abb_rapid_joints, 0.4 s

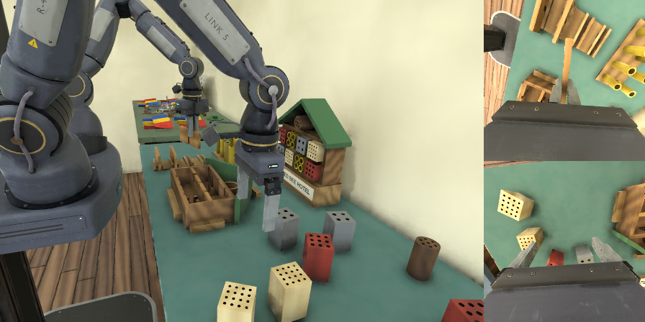R joints 5 25 -16 105 -17 46 -8, 422 -346 937, 0 0 -100, -1 100 0, 110. L joints 7 28 16 112 -37 50 -34, 416 192 944, 0 1 -100, 93 38 0, 9. Torso joints 542. Base. Camera 223 -758 1201, 36 87 -35, 93 -36 4
T_ROB_R: MoveAbsJ [4.8,24.7,-16.0,105.1,-17.0,45.8,-8.2], vmax, fine, tool0;
T_ROB_R: g_MoveTo 110.0;
T_ROB_L: MoveAbsJ [7.2,27.8,16.1,112.1,-37.2,50.3,-33.8], vmax, fine, tool0;
T_ROB_L: g_MoveTo 9.2;
Set_torso [541.7];
Set_base [0.0,0.0,0.0];

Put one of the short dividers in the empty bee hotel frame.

T_ROB_R: MoveAbsJ [4.8,24.6,-16.0,105.1,-17.0,45.9,-8.3], vmax, fine, tool0;
T_ROB_L: MoveAbsJ [-11.8,35.9,13.4,108.0,-34.8,50.9,9.5], vmax, fine, tool0;
T_ROB_L: g_MoveTo 0.5;
Set_base [0.0,0.1,0.0];
